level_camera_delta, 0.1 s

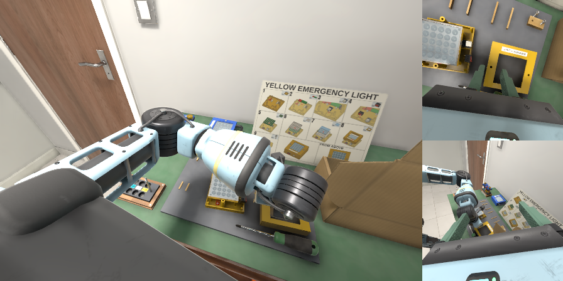R 311 65 114, -56 35 75, 63 -41 66, 110. L 170 439 245, 9 89 44, 98 1 -22, 35. Base. Camera 1415, 0 66 75, 100 0 0

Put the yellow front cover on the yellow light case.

R500500500 L501506504
